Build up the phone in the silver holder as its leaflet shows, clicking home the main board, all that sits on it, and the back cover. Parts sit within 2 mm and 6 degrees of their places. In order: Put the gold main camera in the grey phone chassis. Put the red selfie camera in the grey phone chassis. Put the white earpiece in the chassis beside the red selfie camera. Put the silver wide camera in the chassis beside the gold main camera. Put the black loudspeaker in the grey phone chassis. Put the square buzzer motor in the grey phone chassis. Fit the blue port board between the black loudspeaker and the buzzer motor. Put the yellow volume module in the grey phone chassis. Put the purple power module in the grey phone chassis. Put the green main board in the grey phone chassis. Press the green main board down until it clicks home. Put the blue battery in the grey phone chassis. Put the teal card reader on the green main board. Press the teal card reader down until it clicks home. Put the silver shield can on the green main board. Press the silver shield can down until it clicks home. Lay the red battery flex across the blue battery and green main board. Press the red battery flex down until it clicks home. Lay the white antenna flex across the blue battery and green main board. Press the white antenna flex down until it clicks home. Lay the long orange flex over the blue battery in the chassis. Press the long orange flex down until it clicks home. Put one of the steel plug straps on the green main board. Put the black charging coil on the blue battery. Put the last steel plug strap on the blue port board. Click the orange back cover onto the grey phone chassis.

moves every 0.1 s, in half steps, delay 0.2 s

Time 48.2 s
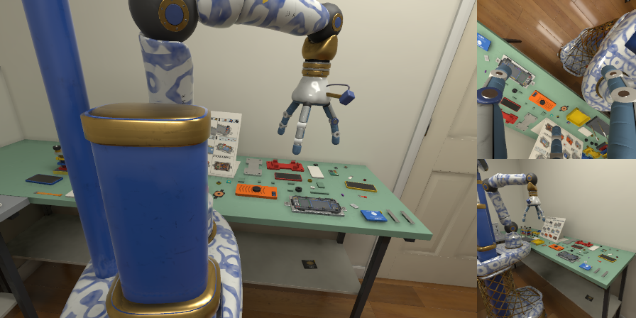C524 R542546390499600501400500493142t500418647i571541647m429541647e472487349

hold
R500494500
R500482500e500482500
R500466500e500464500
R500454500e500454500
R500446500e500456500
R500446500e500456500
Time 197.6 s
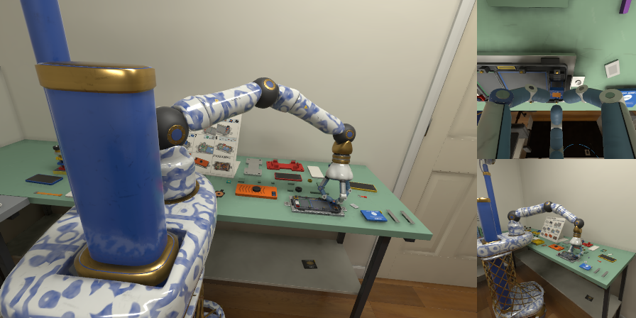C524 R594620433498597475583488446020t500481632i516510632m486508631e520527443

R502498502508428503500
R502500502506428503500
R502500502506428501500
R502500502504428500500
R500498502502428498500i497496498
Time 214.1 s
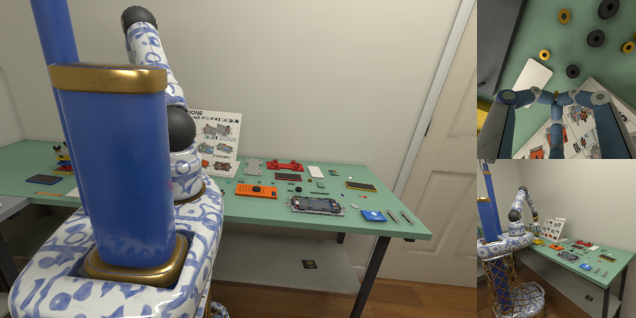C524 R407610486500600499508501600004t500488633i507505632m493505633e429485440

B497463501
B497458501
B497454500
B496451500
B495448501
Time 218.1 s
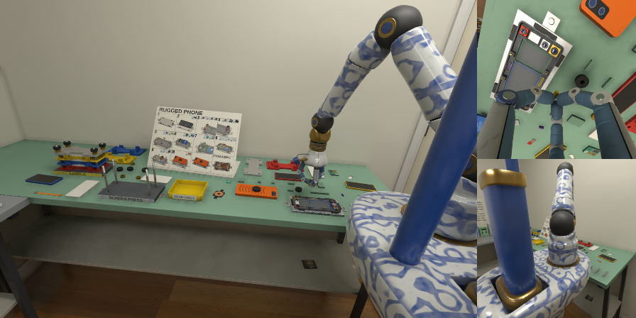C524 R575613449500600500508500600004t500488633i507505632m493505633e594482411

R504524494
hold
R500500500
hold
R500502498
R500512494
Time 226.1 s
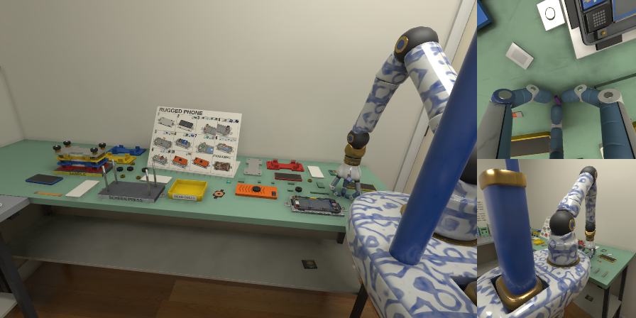C524 R613628457500600500443500582018t500483632i515509633m486508633e620489427

Rt500504500i495498500m505498500
Rt500504500i495498500m505498500
Rt500499500i499500499m501499499
Rt500502498i497498497m504497496
Ri496498496
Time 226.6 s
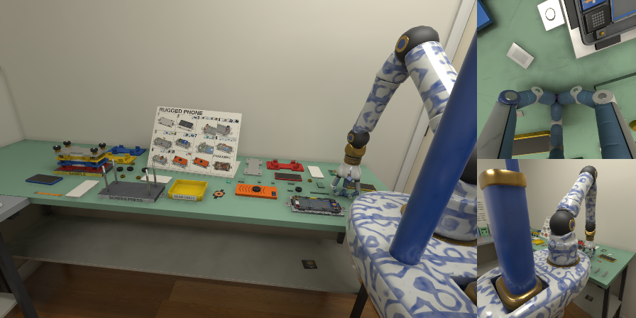C524 R613627457500600500443500582006t500489633i510506634m491506634e620489427

hold
Ri497499498m504498497
hold
hold
R500478500500496500500
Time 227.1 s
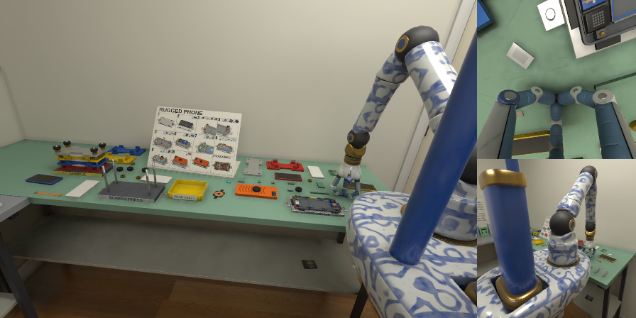C524 R613627457500600500443500582006t500489633i510505632m491505633e620489427

R498456498500490500500
R483436487500472500500
R466432474500450500500
R443450456500430500500
R428476443500420500500
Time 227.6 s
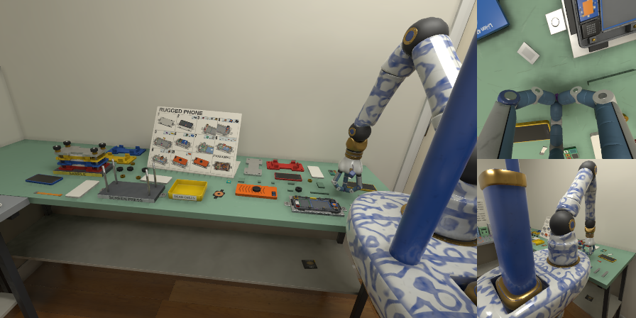C524 R611619456500600500436500577006t500489633i510505632m491505633e621483422

R421492437498416500500
R422498439498416500500
R421500437500416500500
R419502437500420500500
R426508441498432500500
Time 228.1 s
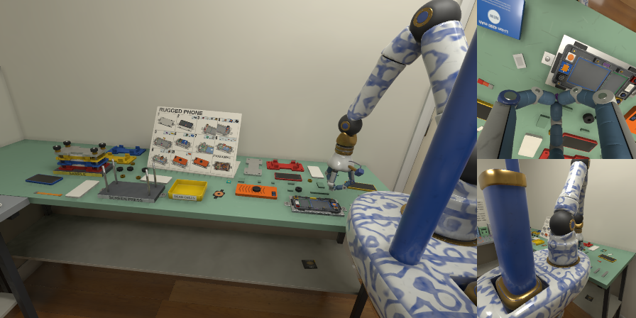C524 R593612442500600500401500515006t500489633i510505632m491505633e616477413

R438518448498448502500
R462530467498468502500
R481536483500482500500
R494524494500492500500i498499499
Rm504499497
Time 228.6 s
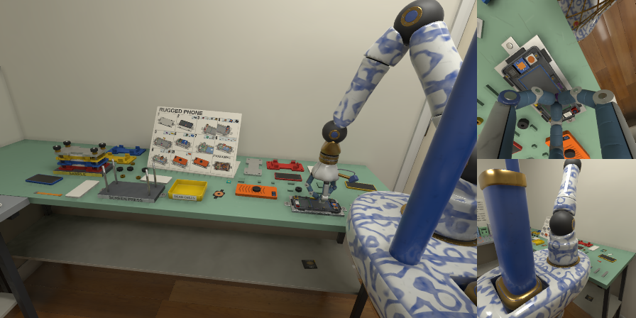C524 R576616428500600500408500461006t500489633i510505632m491505633e605478412

hold
hold
R502514504
R504526504
R502520504
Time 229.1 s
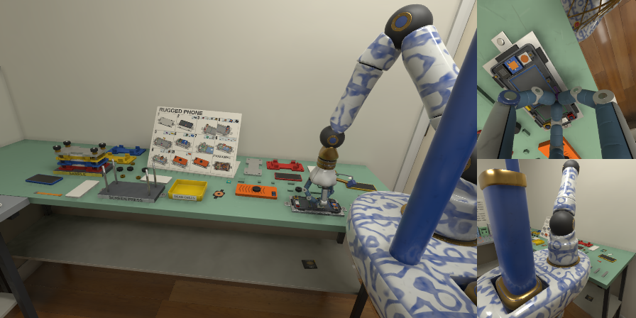C524 R575619427500600500409500458006t500489633i510506633m491505633e602480413

hold
R502500500500500500500
hold
hold
R500502500
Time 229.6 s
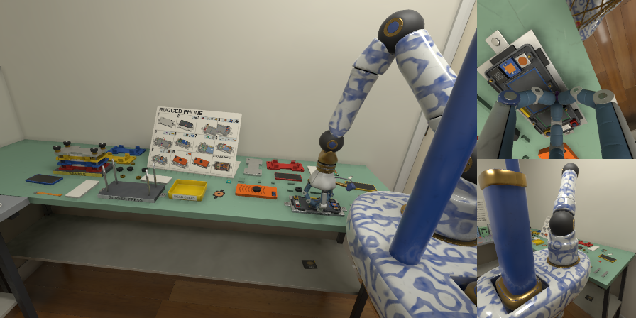C524 R576623428500600500409500458006t500489633i510506633m491505633e599483415

R500504500
R500504500
R500504500
R500504500
R500504500
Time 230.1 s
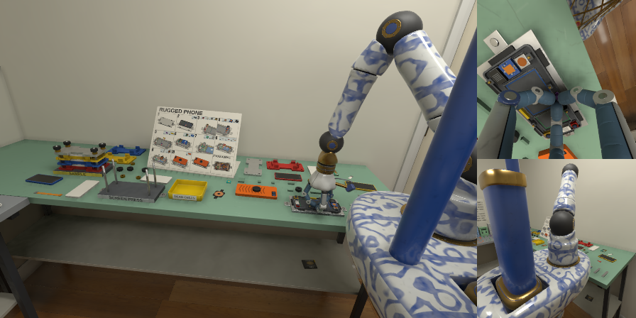C524 R576624428500600500409500458006t500489633i510506633m491505633e599483416

hold
R500500500
hold
hold
hold
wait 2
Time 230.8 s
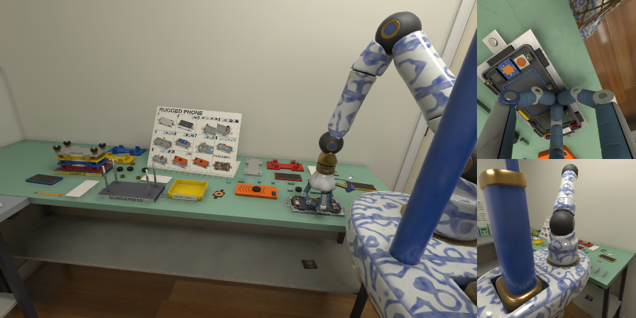C524 R576624428500600500409500458006t500489633i510506632m491505633e598484416

Ri498499499m503499498
Rt500501500i499500500m501500500
Rt500499500i501500500m499500500
Rt500498500i501501500m499501500
Rt500497500i502501500m498501500
Rt500497500i503502500m497502500
Rt500497500i504502500
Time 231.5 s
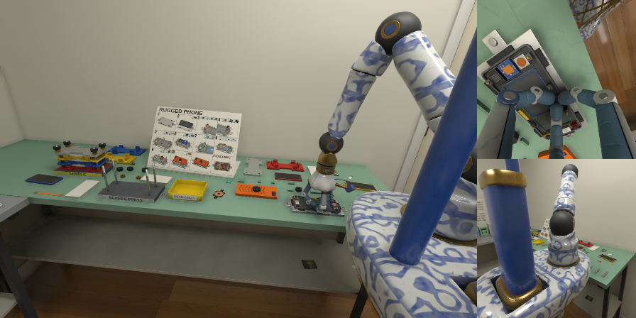C524 R576624428500600500409500458008t500488633i510506632m490506633e598484416

Rm498501500
Ri501501500
hold
hold
R502474502500502500500t500495500i504503501m495503500
R505452508500506500500t500489501i509505501m490506500
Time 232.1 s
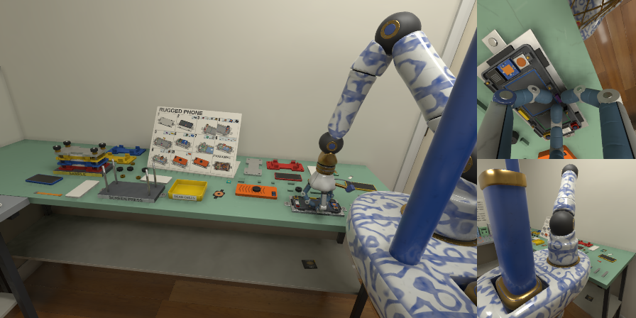C524 R576624428500600500409500458015t500485633i514508632m487507633e598484416

R520444533500512500500t500485501i513507501m486508500
R536452562500520500500t500488501i510506500
R550470589498528500500
R557490602498532500500t500498500
R560500606500536498500t500500499
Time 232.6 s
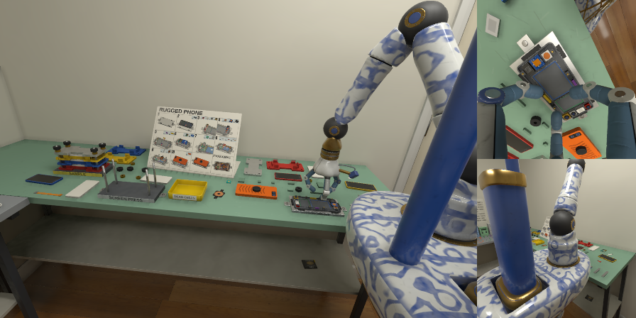C524 R581613437500600500405500469045t500469634i526515633m474515633e610478413

R564502608502540498500
R564500606502542500500
R564500608502544500500
R562500606502544498500
R560502606502544498500
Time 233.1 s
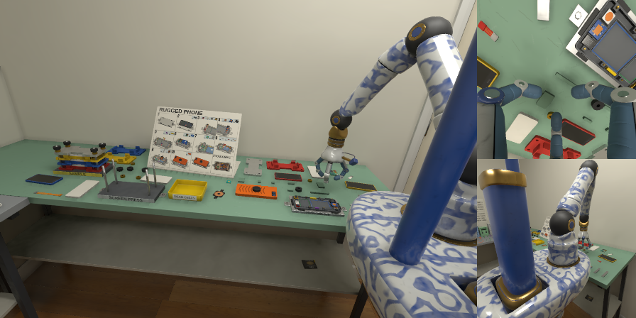C524 R597612465500600499400500504048t500468633i527516633m472516633e623484423

R562502608502542500500
R562500608502540500500
R559502602502536498500
R555506594504530498500
R546520579504524500500
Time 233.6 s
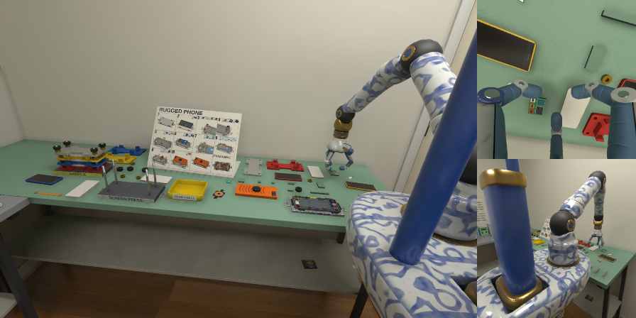C524 R613612494500600498409501541048t500468633i527516633m472516633e630496433

R534534560502518500500
R518544535502512498500
R505544514
R500526500502502500500
R500508500
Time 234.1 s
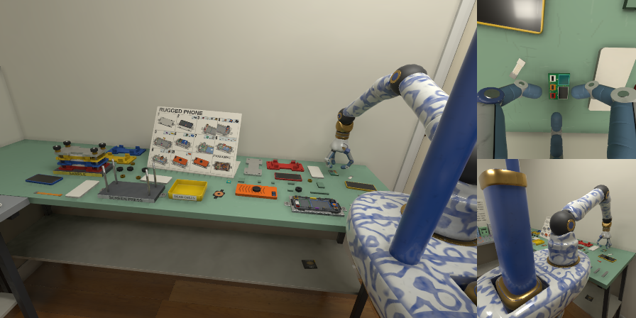C524 R623620509500600498418501557048t500468633i527516633m472516633e633512442

hold
hold
hold
R498504498502500500500
R496508498
R494510498
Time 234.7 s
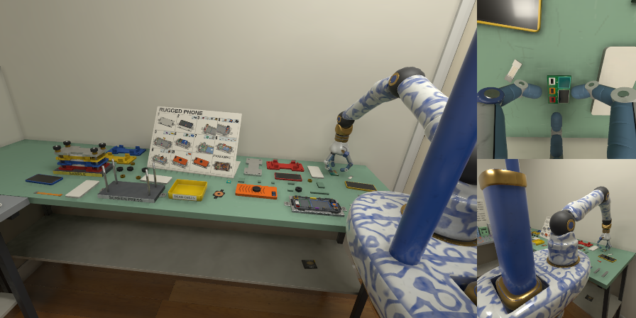C524 R623622510500600499418500557048t500468633i527516633m472516633e632514443

R494512500
R496510500
R500510500
R500510500
R500510500
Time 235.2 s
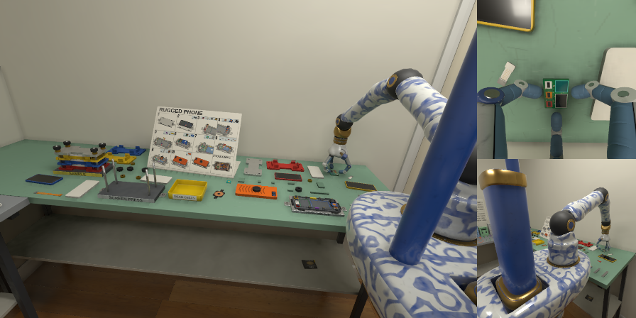C524 R621625510500600500418500557048t500468633i527516633m472516633e632515443

R500510500
R500512498
R500512500
R500498500
R500498500
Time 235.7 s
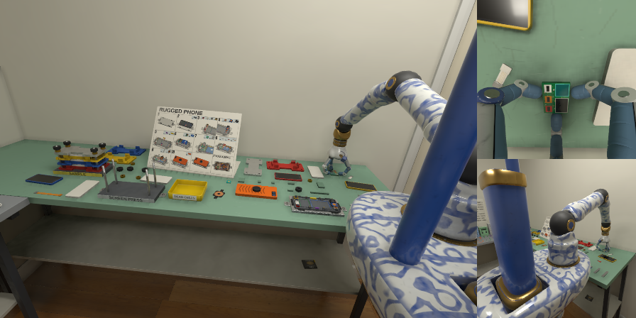C524 R621628509500600500418500557048t500468633i527516632m472516632e632517444

hold
hold
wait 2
R500496500
R500494500t500502500i498498500m503499500
Rt500504500i496497500m505498500
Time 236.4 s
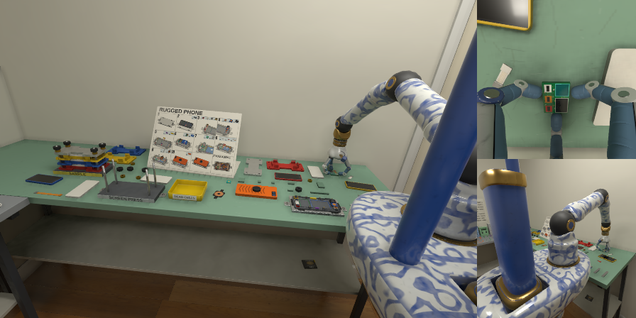C524 R621628509500600500418500557048t500468633i527516632m472516633e632517444

Ri496497500m504497500
Ri496498500m503498500
Rt500501499i496497499m504497499
Rt500504498i493496497m507496497
Rt500505497i492495496m508496496
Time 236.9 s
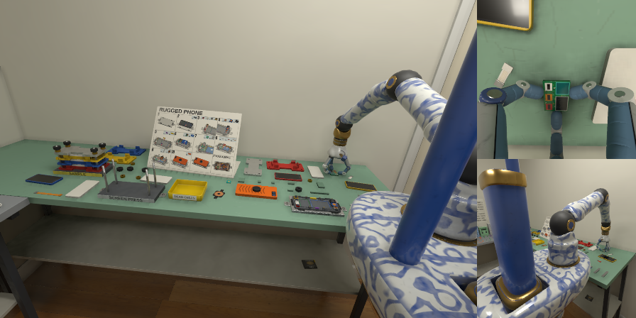C524 R621627509500600500418500557042t500470633i525514633m475514633e632517444

Rm506497497
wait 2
R500480498i493495496
R498458496
R489438485
R476434466500500500500
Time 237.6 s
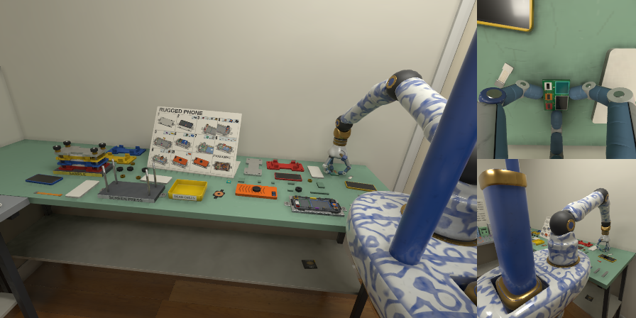C524 R621625509500600500418500557041t500470633i524514633m477514632e632516443

R454450439
R436474416
R427492405i493493496
R427498401
R427498401
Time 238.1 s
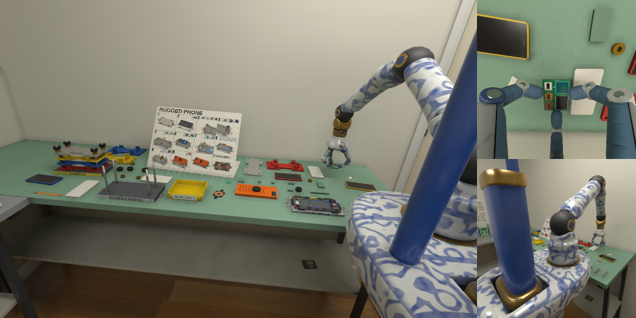C524 R612613497500600501418500557041t500470633i524514633m477514632e628499435

R425500401
R425500403
R425500403t500505498m504497499
R427500401
R429500403498500502500
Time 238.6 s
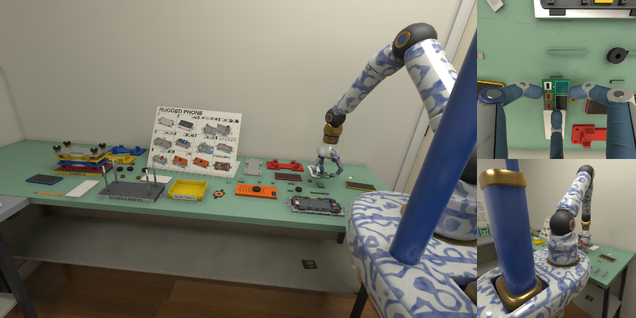C524 R593613471501600501418500557041t500470633i524514633m477513632e616487425

R429500407
R434500412
R443508426
R454518439
R471530464
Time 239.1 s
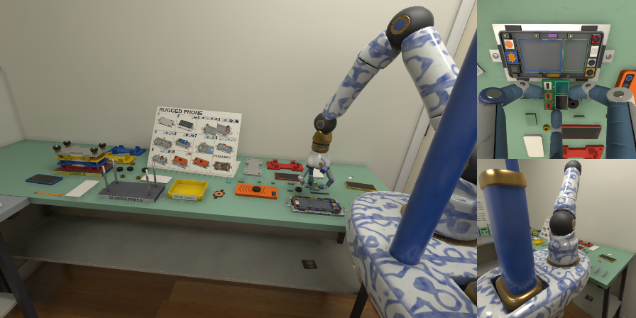C524 R574613446500600501418500557041t500469633i524514633m477513633e603481414

R487536483
R498524494
hold
R502500500
hold
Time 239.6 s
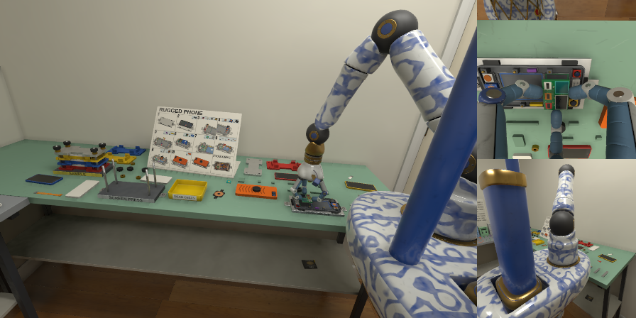C524 R567620437500600500418500557041t500469633i524514633m477513633e594484413

R500502500
R498508500
R496514500
R496512500
hold
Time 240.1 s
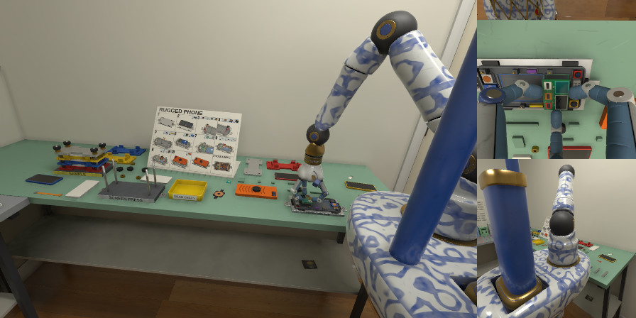C524 R567620437500600500418500557041t500469633i524514633m477513633e594484414

hold
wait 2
R500502498
R502504498498500500500
R502506500
R500506500
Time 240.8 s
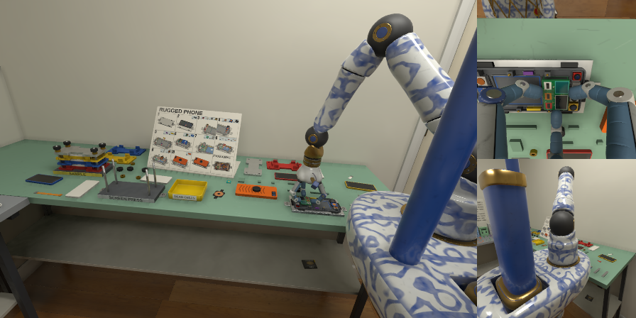C524 R567622437500600500418500557041t500469633i524514633m477513633e593485414

R500504500
R500500500
hold
hold
hold
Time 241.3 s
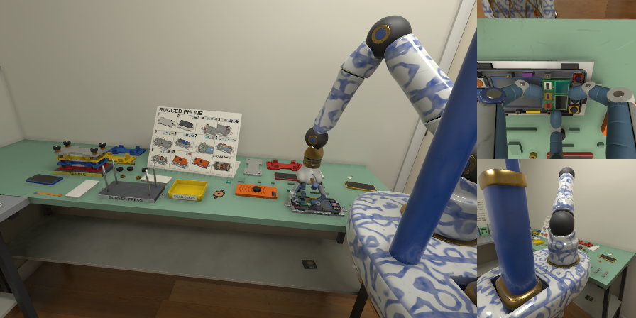C524 R567623437500600499418500557041t500469633i524514633m477512633e593486415

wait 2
Rt500504498i495495497m503498498
Rt500502499i498498499m501499499
Rt500500501i501500500m499500500
Rt500499501i501501500m499501500
Rt500498503i502501500m498501500
Rt500499501
Rt500500499
Rt500502497
Ri502501501
hold
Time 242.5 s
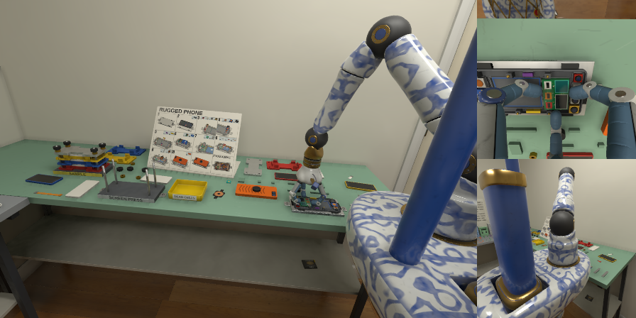C524 R567623437500600499418500557044t500468634i525514632m475513633e593486415

hold
Ri502501501
R500498500
R500494500
R500492498t500502500i496498500m504498500
R502496494t500507500i491495499m505498499
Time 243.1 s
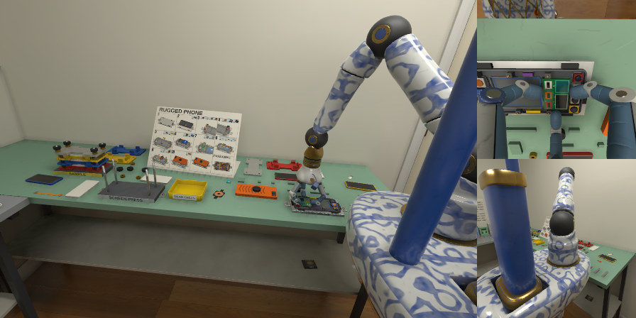C524 R567623437500600500418500557044t500470633i527515633m475513633e593486415

R501498490502500500500t500512500i489494499m505498499
R501500492t500507500i495497500m505498500
Ri496498500m504498500
R500502500t500502500m504498500
R500502502
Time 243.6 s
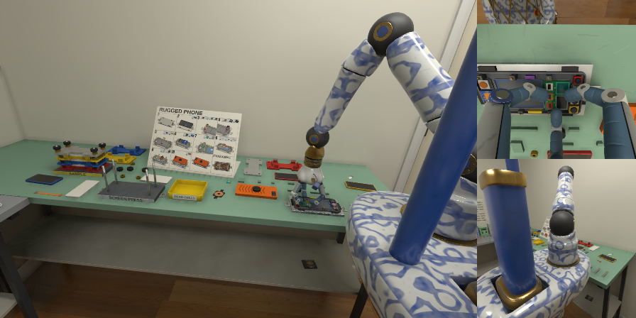C524 R567622435500600500418500557027t500480633i518510633m480511632e592485414

R500504500t500500499i497498498m503498498
R500506500t500501500i499500500m501500500
R500508500t500501499i497499499m502499499
R500508500t500504498i495497497m505497497
R500508500t500501501i501500501m499500501
